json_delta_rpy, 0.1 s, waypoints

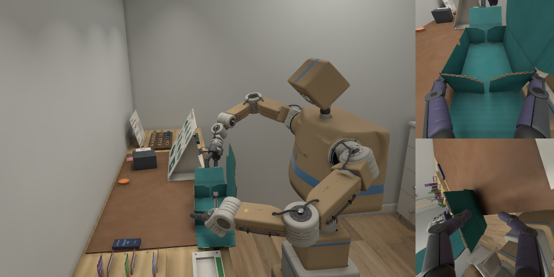R 448 -232 70, 29 71 -64, -41 -51 -75, 50, tips 0 -33 146, 0 34 147. L 465 89 47, 0 -91 -41, -100 1 -1, 126, tips 0 86 140, 0 -78 145. Base. Camera 560 1185 693, -7 -95 -30, -100 8 -3

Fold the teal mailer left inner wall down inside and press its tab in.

{"right": {"position": {"x": 0.0, "y": -0.5, "z": 0.0}, "thumb": {"thumb_x": 0.0, "thumb_y": -0.4, "thumb_z": 0.0}, "index": {"index_x": 0.0, "index_y": -0.3, "index_z": -0.1}}, "left": {"position": {"x": -0.4, "y": -0.4, "z": -0.3}, "rotation": {"roll": 0.0, "pitch": 0.1, "yaw": -0.3}, "thumb": {"thumb_x": 0.0, "thumb_y": -1.6, "thumb_z": 1.2}, "index": {"index_x": 0.0, "index_y": 3.5, "index_z": 1.3}}, "base": {"forward": -0.6, "left": 0.3, "turn_left": 0.0}}
